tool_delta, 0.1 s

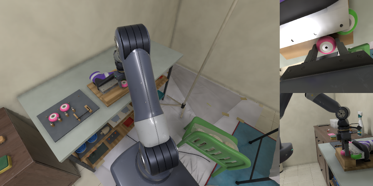R -101 644 608, 0 100 1, 71 -1 71, 56. Base. Camera 720, 1 78 63, 100 -1 0

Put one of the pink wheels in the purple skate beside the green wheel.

R499499503500500500491 B500500500
